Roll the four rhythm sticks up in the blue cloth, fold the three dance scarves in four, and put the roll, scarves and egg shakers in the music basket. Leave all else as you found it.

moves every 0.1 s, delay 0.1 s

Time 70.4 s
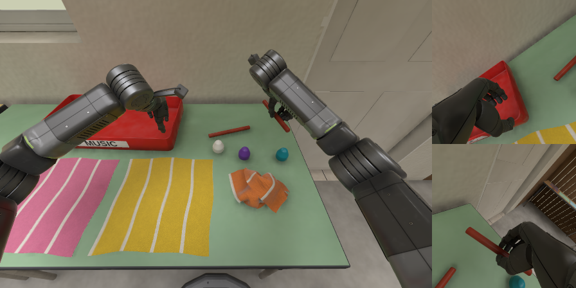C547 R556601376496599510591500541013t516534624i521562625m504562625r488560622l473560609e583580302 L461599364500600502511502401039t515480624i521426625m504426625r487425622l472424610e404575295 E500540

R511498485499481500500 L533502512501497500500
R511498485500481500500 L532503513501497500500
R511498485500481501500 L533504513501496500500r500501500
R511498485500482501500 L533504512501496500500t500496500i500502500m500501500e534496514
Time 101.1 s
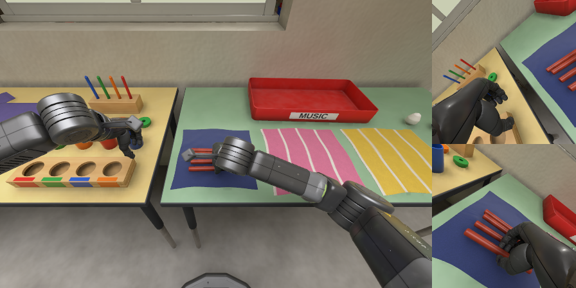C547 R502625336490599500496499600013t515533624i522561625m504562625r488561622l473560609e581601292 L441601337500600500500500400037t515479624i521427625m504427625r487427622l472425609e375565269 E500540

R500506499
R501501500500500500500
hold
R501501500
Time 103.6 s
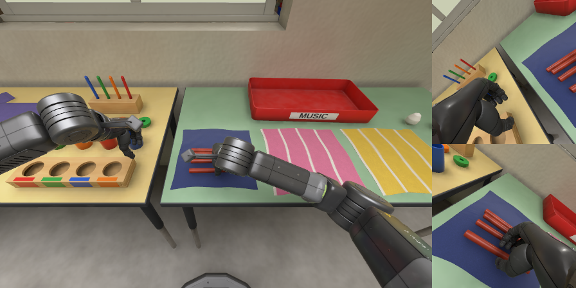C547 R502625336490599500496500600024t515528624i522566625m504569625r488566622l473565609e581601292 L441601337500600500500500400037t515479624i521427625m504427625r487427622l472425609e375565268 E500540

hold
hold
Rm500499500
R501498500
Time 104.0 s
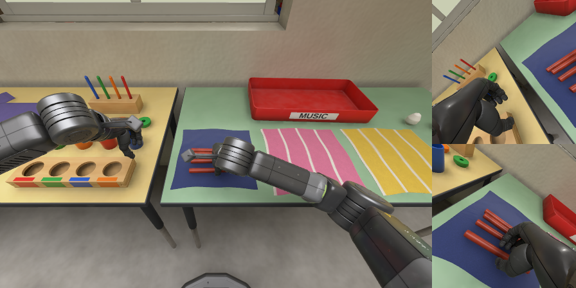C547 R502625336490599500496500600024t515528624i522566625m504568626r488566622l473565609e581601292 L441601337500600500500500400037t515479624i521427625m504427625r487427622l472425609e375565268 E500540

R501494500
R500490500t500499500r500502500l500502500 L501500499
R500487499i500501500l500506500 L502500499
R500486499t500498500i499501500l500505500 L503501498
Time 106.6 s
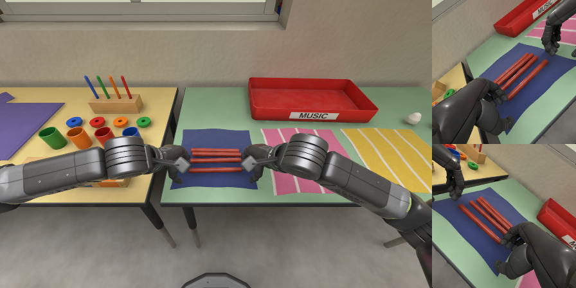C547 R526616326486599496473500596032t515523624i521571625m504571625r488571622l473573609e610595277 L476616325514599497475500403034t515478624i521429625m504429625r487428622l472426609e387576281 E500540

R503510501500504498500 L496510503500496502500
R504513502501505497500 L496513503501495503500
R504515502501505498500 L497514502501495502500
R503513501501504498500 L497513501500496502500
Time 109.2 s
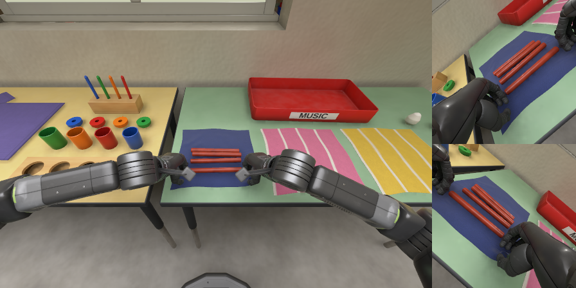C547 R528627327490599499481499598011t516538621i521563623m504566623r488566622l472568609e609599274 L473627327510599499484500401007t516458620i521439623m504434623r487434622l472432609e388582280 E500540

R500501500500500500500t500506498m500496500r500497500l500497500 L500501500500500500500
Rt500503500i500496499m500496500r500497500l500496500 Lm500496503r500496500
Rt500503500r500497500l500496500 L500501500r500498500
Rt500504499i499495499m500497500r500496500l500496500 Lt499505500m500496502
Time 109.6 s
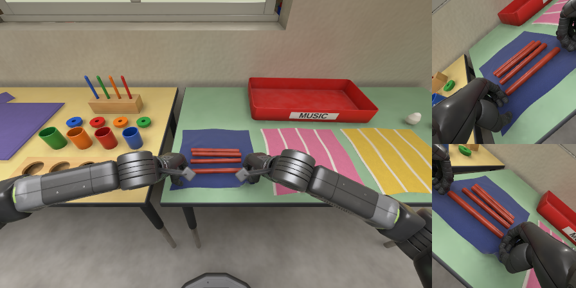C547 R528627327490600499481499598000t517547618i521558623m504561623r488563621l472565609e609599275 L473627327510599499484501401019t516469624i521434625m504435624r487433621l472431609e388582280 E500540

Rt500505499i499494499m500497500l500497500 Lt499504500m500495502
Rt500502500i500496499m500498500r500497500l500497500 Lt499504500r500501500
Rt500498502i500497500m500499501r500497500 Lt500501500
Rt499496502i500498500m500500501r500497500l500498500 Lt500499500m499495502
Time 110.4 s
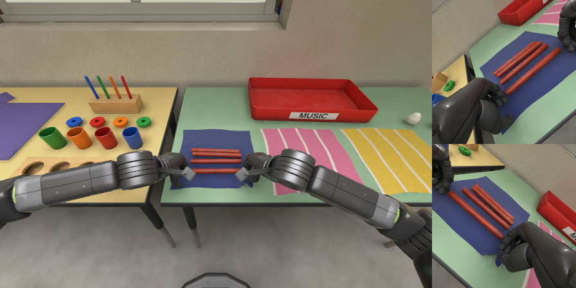C547 R528627327490599499481499598001t516542622i521557625m504557624r488556622l472558609e609599275 L473627327510599499484501401024t515473624i521434625m504434625r487435621l472433609e388582280 E500540

Rt500497501i500501500 Lt499503501i500497501m500499501r500499500l501500500
L500503499i500495502m500497502r500495500l501495500
R500501500t500498501 L500501500500500500500
L500501500t500505501m500496502
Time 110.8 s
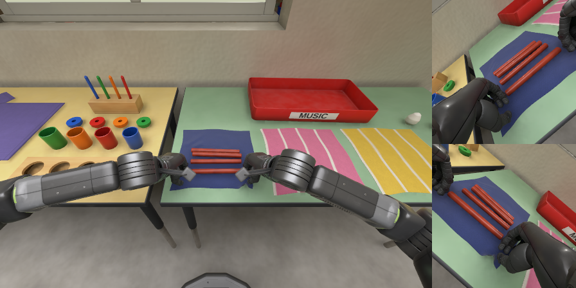C547 R528627327490599499481499598005t515538623i521558625m504558624r488555622l472556609e609599275 L474627327510599499484501401017t515468623i521435625m504437624r487436621l473434609e388582280 E500540

Lt500505501m500495502
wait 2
Li500502500
R500499499t501506498i500497499m500499500 L500500499t500496500i500506500m500503501r500505500l500504500
R500498499t501514495i500493498m500497499 L500499499i500503499m500500501r500506500l500507500
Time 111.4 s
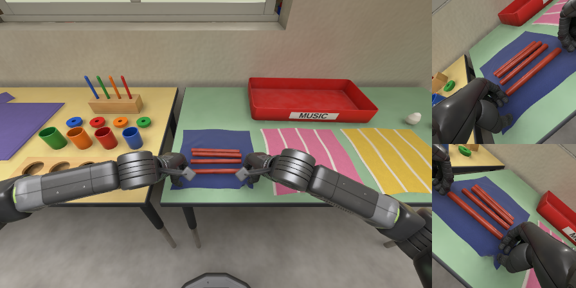C547 R528627327490599499481499598005t515537624i521558625m504557625r488555622l472556609e609599275 L474627327510599499484501401022t515472624i521435626m504435625r487434621l473432609e388582280 E500540

R500497500t502519493i499490497m500496498 L500497500t501484496i500508497m500503499r500507500
R501497500t501513495i499493498 L500497500t502481494i500509497m500505498r500505500l500505500
R501497499t501505498i500496499m500499500r500501500l500501500 L500497500t501489496i500505498m500503498r500501500l500501500
R501498499t500493502i500501500m500504501r500504500l500505500 L500498499t500506501i500496501m500498500r500495500l500496500
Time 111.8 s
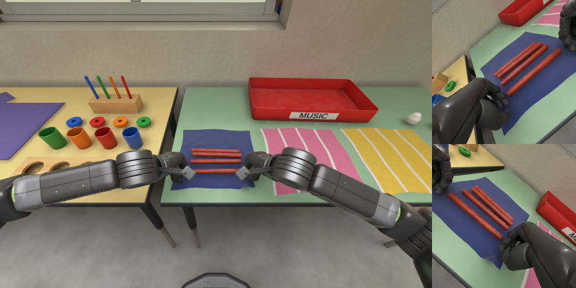C547 R528626327490599499481499598000t515547621i520556624m504555623r488554622l472556609e609599275 L474626327510599499484501401003t516459621i521443623m504438624r487441622l473439609e388581280 E500540

R500499500t500486503i501505501m500507502r500507500l501506500 Lt499517504i500489502m500493501r500491500l500491500
Rt500488503i500504501m500505501r500505500l501506500 Lt499515504i500491502m500495502r500494500l500494500
R500500500499500499500t500487502i500508501m500507501r500508500l500507500 L500501500499500501500t499513502i500491501m500494501r500493500l500493500
Rt500495501i500503500m500502500r500503500l500504500 Lt500505501i500497501m500498501r500498500l500498500
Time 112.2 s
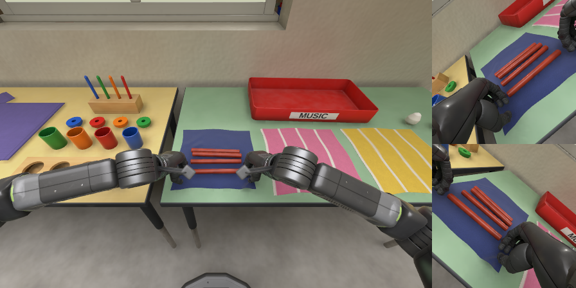C547 R528625327490599498481500598010t515535624i521560625m504560625r488561622l473562609e609598275 L474625327510599499484501401021t515470624i521435625m504434625r487434622l473432609e388581280 E500540

R500500501499500499500t500492500i500507500m500507500r500507500l500508500 L499501501499500501500t500507500i500494500m500495500r500494500l500494500
Rt500498500i500502500m500502500r500501500l500502500 L499500500499500501500t500502500i500499500m500498500r500499500l500499500
R500501501500500499500t500493500i500507500m500507500r500506500l500506500 L499500500499500501500t500506500i500495500m500494500r500495500l500494500
R501501501499500499500t500498500i500502500m500502500r500502500l500502500 L499500500499500501500t500502500i500498500m500498500r500499500l500498500
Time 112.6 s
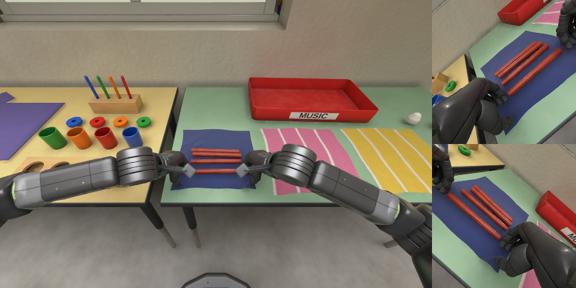C547 R528625327491600497481501598022t515528624i521566625m504566625r488566622l473569610e608598276 L473625327509600497484499401031t515476624i521430625m504430625r487429622l473427609e389581281 E500540

R501501501499501499500t500493500i500507500m500507500r500508500l500507500 L499501501499500501500t500506500i500494500m500494500r500494500l500494500
R500500501499501499500t500498500i500502500m500502500r500502500l500502500 L499501501499500501500t500502500i500498500m500499500r500498500l500499500
Rt500493500i500507500m500507500r500507500l500507500 Lt500506500i500495500m500495500r500494500l500495500
R500501500499500499500t500492500i500507500m500507500r500507500l500507500 L500501500499500501500
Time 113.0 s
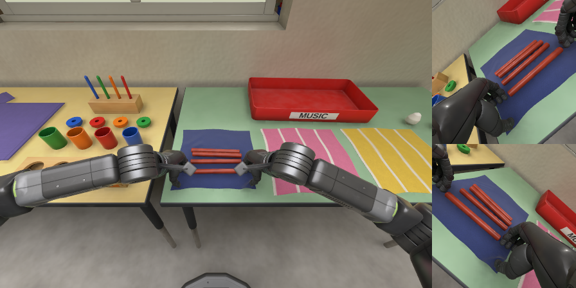C547 R528625328493600496482502598033t515523624i521571625m504571625r488572622l472574610e607598277 L473625328507600496484497401040t515481624i521425625m504425625r487425622l473423609e389580281 E500540

R500504499 L500503499
R500505499 L500505499
R500504499
hold
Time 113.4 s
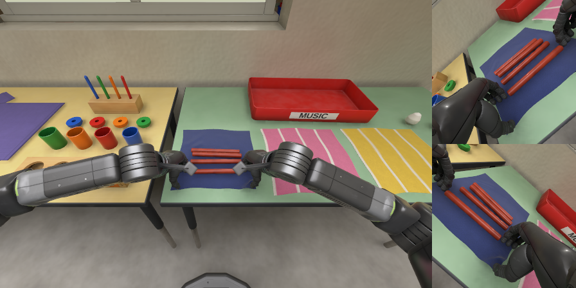C547 R528626328494600495482504598047t515516624i521578625m504578625r488579622l472580610e607598277 L473626327506600495484496401047t515485624i521422625m504422625r487421622l473420609e389581282 E500540

hold
Lm500499500
R500503500 L500502499
R500504500 L500504499
R500505499 L500505499
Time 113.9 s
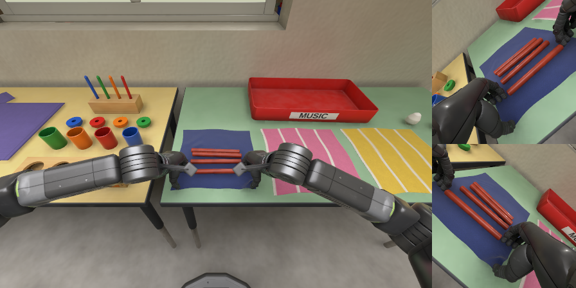C547 R528627328493600495482503598047t515515624i521578625m504578625r488579622l472581610e607598277 L473626328507600495484496401048t515485624i521422625m504422625r487421622l473420609e389581282 E500540

R500506499 L500505499
Rm500501501
hold
L500505499m499498501
Rm500502502
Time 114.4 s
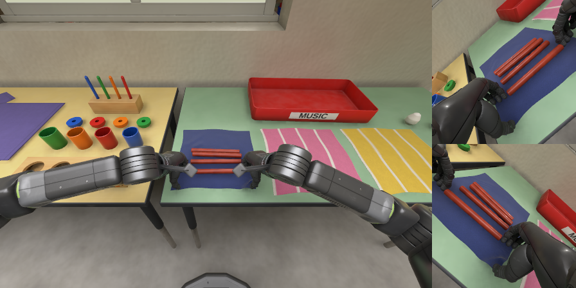C547 R528627329493600497482502598047t515515624i521578625m504577624r488579622l472581610e607599277 L473627328507600496484497401047t515485624i521422625m504423624r487421622l473420609e389581282 E500540

Lm499497502
Li500499500
Lm500497502
Rm500503502
Lm500496502
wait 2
Rt500504500i500498500m500501501r500495500l500496500 Lt501497500i500501500m500499501r500505500l500505500
Rt501512498i500494499m500498500r500494500l500494500 Lt501490499i500505499m500501500r500506500
Rt501520497i500490499m500495500 Lt501482497i500509499m500504500
Rt501518497i500490499m500494500r500496500l500496500 Lt501479496i500511499m500506500r500503500l500503500
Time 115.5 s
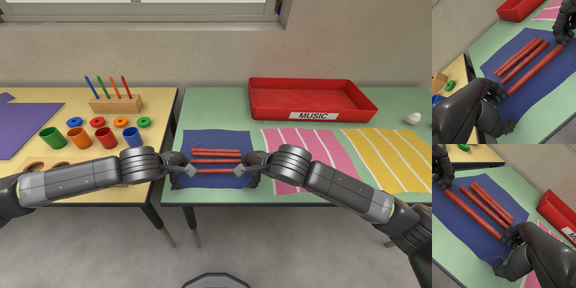C547 R528627329493600497482502598043t515519624i521576625m504577625r488575622l472577610e607599277 L473627328507600496484497401044t515482624i521423625m504423624r487425622l472423609e389581282 E500540

R500504498t501516497i500491499m500493500r500496500l500496500 Li500509499m500506500r500503500l500503500
Rt500506499m500494500r500494500l500494500 Lt499511503i500496501m500500502r500499500l500499500
R500504498t500501500i500498500r500496500l500496500 Lt499512503i500497501r500501500l500501500
R500505498t499492502i500503501m500500501r500499500l500500499 L500505498t499513503i500495501m500499502r500499500l500499500
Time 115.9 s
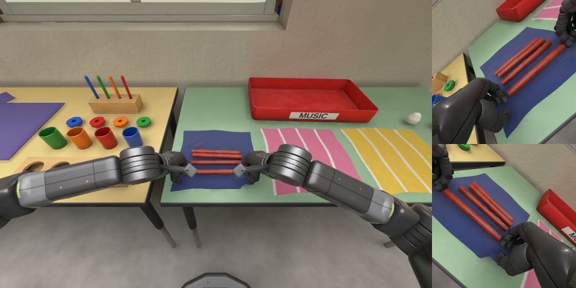C547 R528627328493600496482503598013t516539621i521564624m504570624r488570622l472572610e607599277 L473627328507600496484497401019t516465621i521433624m504429624r487428622l472426609e389581282 E500540

Rt499486503i500507501m500503501r500504500l500504500
Rt499486503i500507501m500503502 Lm500499502
Rt499490502i500507501m500504502 L500505499
Ri500506502
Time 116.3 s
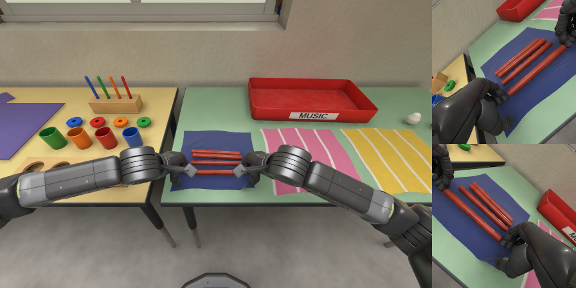C547 R528627328493600496482502598027t515527624i521568624m504569623r488571622l472573610e607599277 L473627328507600496484497401033t515477624i521429625m504429624r487428622l472425609e389581282 E500540

Rt500502500i500502501r500496500l500496500 Lt500498500r500504500l500504500
Rt501508499i500499500m500501501r500495500l500495500 Lt501493499i500503500m500500501r500506500l500506500
Rt501512497i500497499m500499500 Lt501486497i500506499m500502500r500505500l500505500
Rt501512497i500496499r500497500 L500505498t502481495i500510498m500504499r500503500l500503500
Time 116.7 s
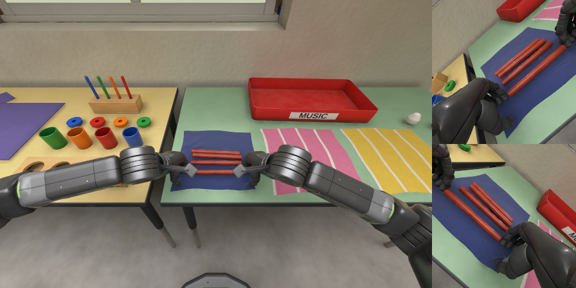C547 R528627328493600496482502598029t515525624i521569625m504570624r488569622l472571610e607599277 L473627328507600496484497401032t515476624i521429625m504429624r487431622l472429609e390581282 E500540

Rt501515496i500493498m500497500l501498500 Lt502481494i500511497m500505499r500502500l500502500
Rt501516495i500491498m500496500 Lt501485495i500509498m500505500r500502500l500502500
Rt502520492i500488497m500494500r500499500 Li500506499m500504500r500503500l500503500
Rt502516493i500489497m500494499r500498500l500498500 L500504498t498517506i500493503m500498502r501500500l501500500
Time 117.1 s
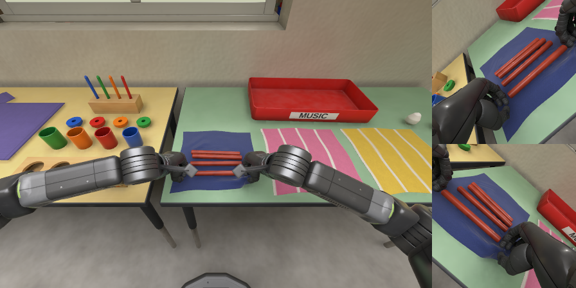C547 R528627328493600496482503598004t517544619i521561623m504566623r488566621l473568610e607599277 L473627328507600496484497401000t517453618i521441623m504435623r487435621l472432609e390581282 E500540

R501505499t502514493i499489496m500494499r500497500l500497500 Lt498517506i500496502m500501502r500501500l500502500
Rt502513494i499488496m500495499r500497500l500496500 L500505499i500496502
Rt501510496i499489497m500497500r500497500 Lt500503501i500497501m500497502r500502500l500502500
R501505499t501506498i500491498m500499501l500497500 Lt501494499i500501500m500497501r500503500l500503500
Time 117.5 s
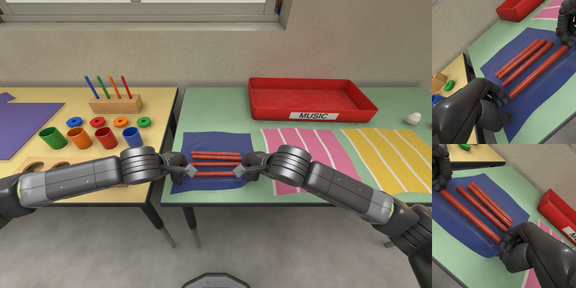C547 R528627328493600496482503598000t516548618i521561624m504560622r488562621l473564610e607599277 L473627328507600496484497401016t515469624i521439625m504437624r487436621l472434609e390582282 E500540

Rt501509496i499489497m500498500r500497500l500497500 Lt502481494i500506498m499500500
Rt501508497 Lt503471488i499513496m500504499
Rt502515493i499485495m500496499 L499505498t503472487i499514495m500505499r500501500l500501500
R501506499499500499500t502517492m500495499 Lt502482491m500505499r500501500l500501500
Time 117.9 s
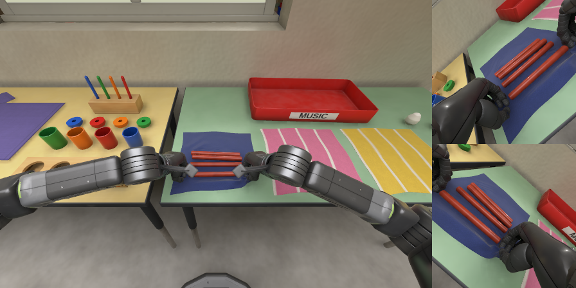C547 R528627328493600496482502598000t516547619i521561624m504560623r488559621l473561610e607599277 L473627328507600496484497401000t516453619i521443623m504438623r488439621l472437609e390582282 E500540

R500501500500500500500t503517491i499484494r500499500l500499500 L500501500500500500500t499515507i501499502m500499503r500501500l500502500
Rt503518491i499483494m500495499r500498500l500498500 Lt500517507m500500503
Rm500495498 Lt500511505i500497501m500496502r500503500l500503500
Rt503518490m500495498 Lt502487496i500506498m500502500r500505500l500504500
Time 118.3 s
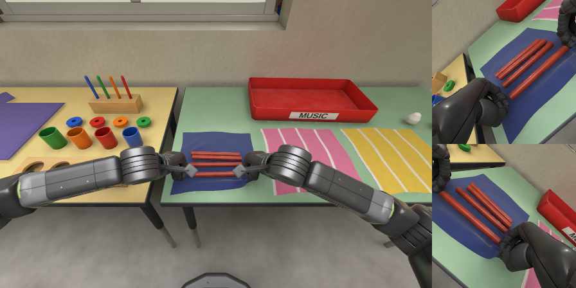C547 R528627328493600496482502598000t516548619i520561625m504558623r488558621l473560610e607599276 L473627328507600496484497401004t515461624i521443625m504442624r488440621l472439609e390582282 E500540

Rt503519490i500481493m500494498r500498500l500498500 Lt503471487i499513495m500505498
Rt502515492i500483494m500495498 L500502500t500505501i500499501m500500502r500500501l500501500
Rt502511495i500486495m501497499 Lr500497500l501497500
Rt501509497i499488496 Lt500513503i500497501
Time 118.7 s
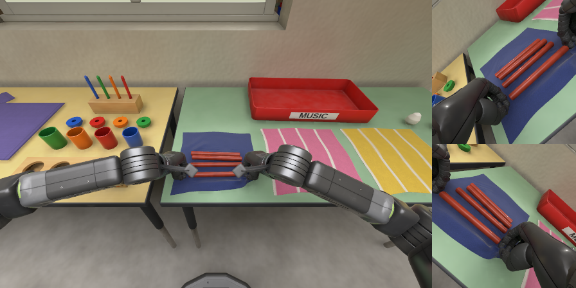C547 R528627328493600496482502598000t517548620i521561625m504557623r488556621l472558610e607599277 L473627328507600496484497401000t515452621i521444624m504444624r488444621l472442609e390582282 E500540

Rt500504499i499490497m500499500 Li500497501m500496502r500498500
Rt499500500i499492498m500500501r500499500 Lt500502501i500498501m499497502
Rt501510496i499487496m500497499l500499500 L500500500
Rt502521489i499481492m500494497 L500497499i501498501m499496502
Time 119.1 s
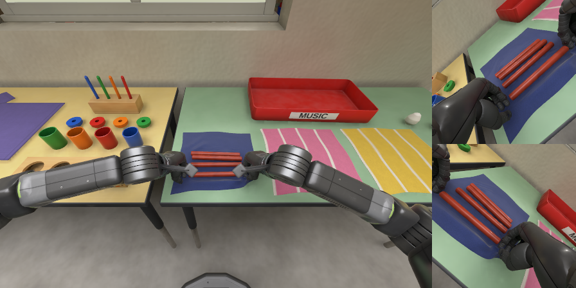C547 R528627328493600496482502598000t516547621i521561626m504558624r488555621l472557610e607599277 L473627328507600496484497401007t515465624i521442625m504443624r488441622l473439609e390582282 E500540

Rt503522488 L500496499t500503500i500496500m500493502r500497500l500497500
Rt503522488i498481492m500494497 L500496499t500501499i500500499m500497500r500499500l500499500
L500498499501500500500t500504499i500497499m501497499r500496500l500496500
Ri498480492r500499500 L500500498t500502500m500500499r500498500l500498500
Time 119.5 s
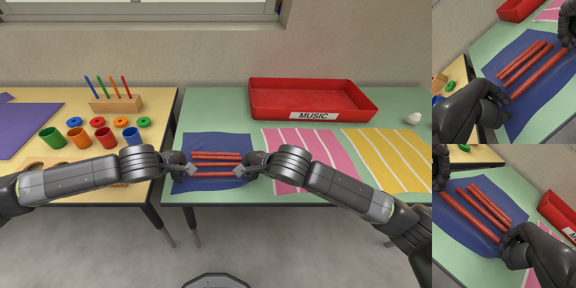C547 R528627328493600496482502598000t517548620i522560626m504557624r488555621l472556610e607599277 L473625328507600496484497401013t515466625i521439626m504438627r488439622l473437609e390581282 E500540

Rm501494498 L500501496501500500500t500505500i500495500m500496499r500495500l500495500
Rt503522488l500499500 L500501496501500500500m500497500
Rm501494498 L499501496t500506500i500495500m500495500r500494500l500494500
Rr500499500 L499501496501500500500t500505500i500495500m500496500
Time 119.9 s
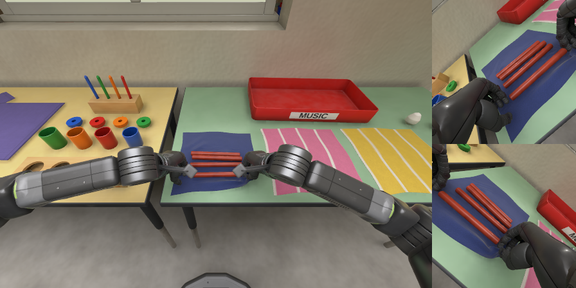C547 R528627328493600496482502598000t517549620i524560626m504555623r488554621l472556610e607599277 L473625327507600497484499401020t515470624i521436625m504435625r488435622l473433609e389581281 E500540

Ri495480492l500499500 L500501496t500506500i500495500m500495500r500495500l500495500
L500501496501500500500t500505500i500495500m500495500r500495500l500496500
Rm500495498 L500501497t500505500i500496500m500495500l500496500
Rt504521488i499478491 L500501498501500500500t500508500i500492500m500492500r500492500l500492500
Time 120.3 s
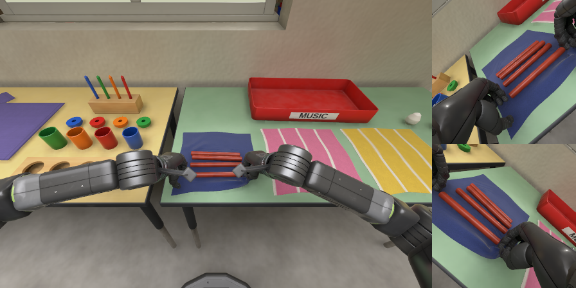C547 R528627328493600497482502598000t515550620i521560626m504555623r488553621l472555610e607599277 L473625325507600499484500401032t515476624i521430625m504430625r488429622l473427609e389581281 E500540

Rm501494497 L500503499
L500505499
L500505499
hold
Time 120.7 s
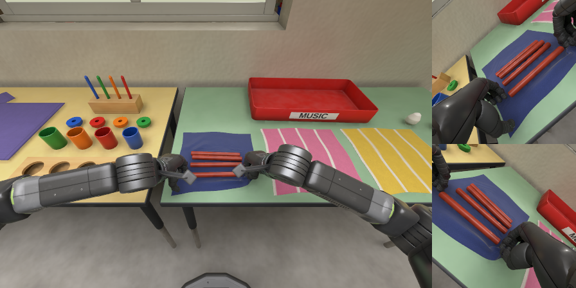C547 R528627328493600497482502598000t514550620i518561626m504555624r488553621l472555610e607599277 L473626325507600500484501401046t515484624i521422625m504422625r487422622l473420609e388582280 E500540

hold
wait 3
L501501501
hold
hold
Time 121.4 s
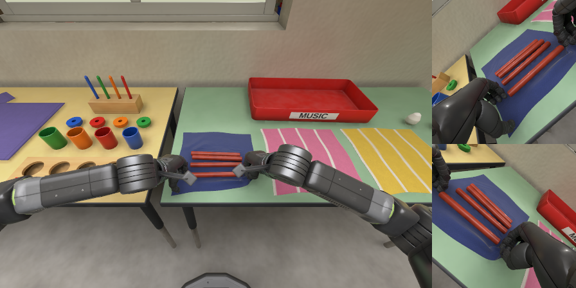C547 R528627328493600497482502598000t514550620i518561626m504555624r488553621l472555610e607599277 L473626325507600500484501401047t515484624i521422625m504422625r487421622l473420609e389582280 E500540

L500500500
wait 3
L500502499
L500504499
L500505500
L500506500
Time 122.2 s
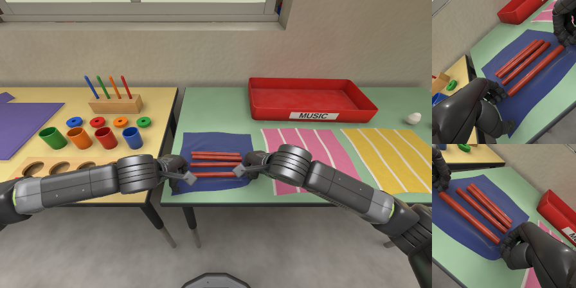C547 R528627328493600497482502598000t514550620i518561626m504555624r488553621l472555610e607599277 L473627325507600500484501401047t515484624i521422625m504422625r487421622l473420609e389583280 E500540

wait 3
L500505499m500499501
Lt501500500
Lm500498501
hold
Rt505521488 Lt501499501
hold
hold
Lm501498501
hold
hold
Lt501500500m500498501
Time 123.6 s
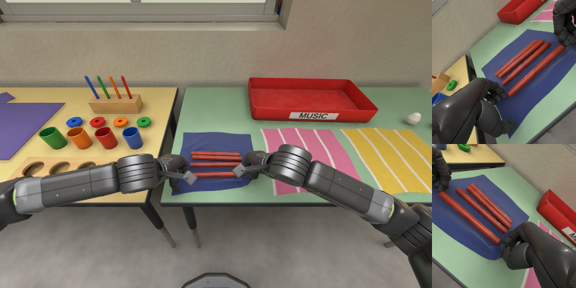C547 R528627328493600497482502598000t514550620i518561626m504556624r488553621l472555610e607599277 L473627325507600500484501401048t515485625i521422625m504422625r487421622l473420609e389583280 E500540

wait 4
Lm499498501
hold
hold
L500505499t501500499
hold
Lm500497501
hold
Rm500493497
Lt499500501m500497502
hold
Lt499499500i500501500m500500501r500502500l500501500
Lt500494500i500503500m500501500r500506500l500506500
Lt501485498i500508499m500504499
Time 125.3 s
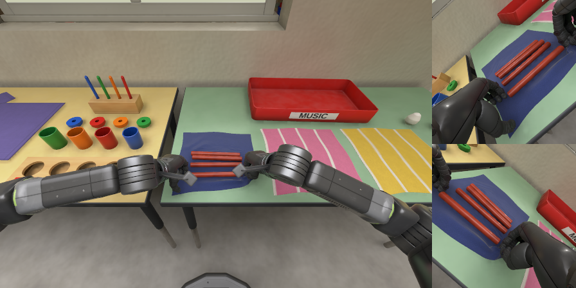C547 R528627328493600497482502598000t514550620i518561626m504555624r488553621l472555610e607599277 L473627325507600501484502401047t515484624i521422625m504422626r487422622l473420609e389583280 E500540

L500505499498500500500t502474494i500513498m500507498r500505500
Lt503467489i499518496m500511497r500504500l500503500
Lt502476492m500510499r500505500l500505500
L500504499t498516505i500495502m500498502r500502500l500501500
